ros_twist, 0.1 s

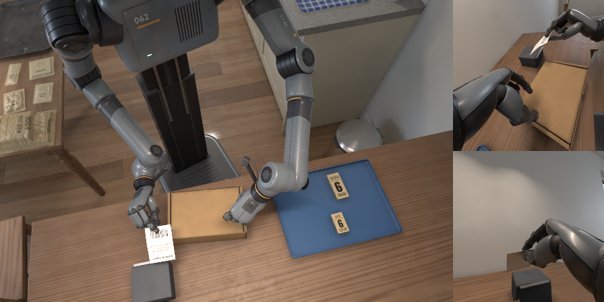R 444 -273 183, 92 0 -40, 32 -63 71, 0, tips 17 41 123, 24 53 124, 6 44 66, -13 42 59. L 501 -33 161, -34 -6 -94, -45 89 11, 24, tips 17 -19 123, 26 -75 124, 6 -43 75, -13 -40 66. Base. Camera 786 -188 1147, -43 21 -88, 48 87 -3

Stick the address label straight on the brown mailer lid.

right_twist: {linear: {x: -0.071, y: 0.204, z: 0.012}, angular: {x: -0.22, y: -0.44, z: -0.06}}
right_gripper: {position: 0.000}
right_thumb: {thumb_x: 0.000, thumb_y: 0.021, thumb_z: -0.010}
right_index: {index_x: 0.000, index_y: 0.000, index_z: 0.000}
right_middle: {middle_x: 0.000, middle_y: 0.000, middle_z: 0.000}
right_ring: {ring_x: 0.000, ring_y: 0.000, ring_z: 0.000}
left_twist: {linear: {x: 0.000, y: 0.000, z: 0.000}, angular: {x: 0.00, y: 0.00, z: 0.00}}
left_gripper: {position: 0.024}
left_thumb: {thumb_x: 0.000, thumb_y: 0.000, thumb_z: 0.000}
left_index: {index_x: 0.000, index_y: 0.000, index_z: 0.000}
left_middle: {middle_x: 0.000, middle_y: 0.000, middle_z: 0.000}
left_ring: {ring_x: 0.000, ring_y: 0.000, ring_z: 0.000}
cmd_vel: {linear: {x: 0.000, y: 0.000}, angular: {z: 0.00}}
